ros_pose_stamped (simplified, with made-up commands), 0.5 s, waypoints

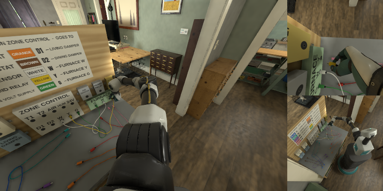R 365 -720 977, 75 -3 -66, -60 -45 -66, 1, tips 16 36 124, 16 58 125, 7 45 63, -11 43 56, -22 42 51. Base. Head -83 39. Camera 1 -92 1554, 9 -77 -63, -99 -12 0
pose: {position: {x: 0.3651, y: -0.7201, z: 0.9769}, orientation: {x: -0.775, y: 0.481, z: -0.357, w: 0.202}}
gripper: {position: 0.0010}
thumb: {thumb_x: 0.0164, thumb_y: 0.0356, thumb_z: 0.1236}
index: {index_x: 0.0163, index_y: 0.0582, index_z: 0.1246}
middle: {middle_x: 0.0067, middle_y: 0.0451, middle_z: 0.0627}
ring: {ring_x: -0.0105, ring_y: 0.0434, ring_z: 0.0560}
little: {little_x: -0.0221, little_y: 0.0418, little_z: 0.0510}
base: {forward: 0.0000, left: 0.0000, turn_left: 0.000}
head: {pan: -1.451, tilt: 0.682}

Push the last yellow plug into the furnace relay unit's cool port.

pose: {position: {x: 0.3687, y: -0.7491, z: 0.9317}, orientation: {x: -0.750, y: 0.426, z: -0.461, w: 0.210}}
gripper: {position: 0.0000}
thumb: {thumb_x: 0.0174, thumb_y: 0.0525, thumb_z: 0.1176}
index: {index_x: 0.0189, index_y: 0.0413, index_z: 0.1177}
middle: {middle_x: 0.0066, middle_y: 0.0446, middle_z: 0.0631}
ring: {ring_x: -0.0102, ring_y: 0.0432, ring_z: 0.0560}
little: {little_x: -0.0215, little_y: 0.0416, little_z: 0.0512}
base: {forward: -0.0001, left: 0.0000, turn_left: 0.000}
head: {pan: -1.449, tilt: 0.682}
